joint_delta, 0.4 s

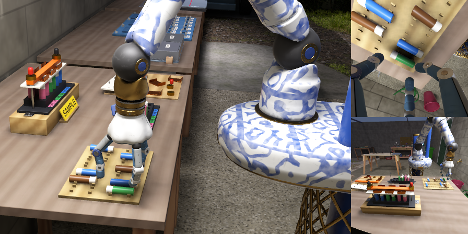R joints -27 36 11 110 -12 35 -135, 417 258 58, 0 0 -100, -100 -1 0, 53, tips 0 -61 147, 18 10 147, -18 11 147. Torso joints 590. Base. Camera 269 1100 557, 6 -92 -39, -99 -9 5

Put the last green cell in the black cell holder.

R499524495502491474505501t500500499i500500500m500500500 B500500500
